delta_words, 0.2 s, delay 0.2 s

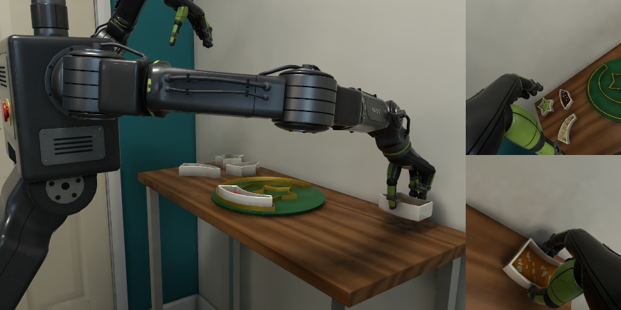R 388 300 909, 0 100 0, 89 0 46, 53, tips 15 13 125, 24 82 125, 6 81 125, -10 40 60, -21 39 54. L -118 -66 1227, 0 100 0, -84 0 -55, 96, tips 15 12 123, 21 -106 124, 4 -106 125, -13 -107 122, -28 -104 102. Base. Camera 360, 0 21 98, 100 0 0

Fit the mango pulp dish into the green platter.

R left 69 up 42 away 41 cw 7 close 15t502531493i499485498m499482496r500501497l500501498 L left 1 tipaway 0 B500500500
